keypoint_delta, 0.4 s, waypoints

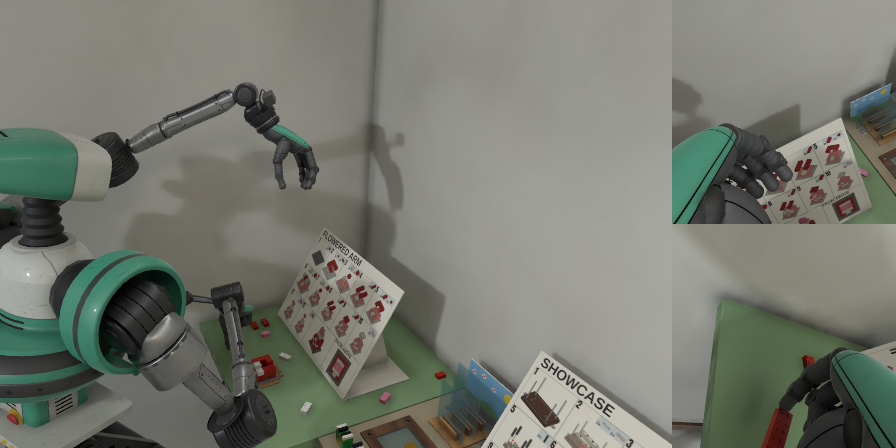R -248 821 1183, -2 100 3, 0 -3 100, 27, tips 15 17 124, 15 74 125, 7 43 65, -9 40 58, -21 40 52. L -79 379 1146, 5 94 -35, -91 -10 -40, 45, tips 15 -17 124, 21 -77 125, 4 -77 125, -13 -77 122, -28 -80 109. Base. Camera 878, 1 38 92, 100 -3 0

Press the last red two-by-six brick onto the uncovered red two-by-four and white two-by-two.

R548493459487499516517501480t501512498i501489498m500502498r499503498l500501499 L500500500496500499504501502t500500500i500500500m500500500l500500500 B500500500
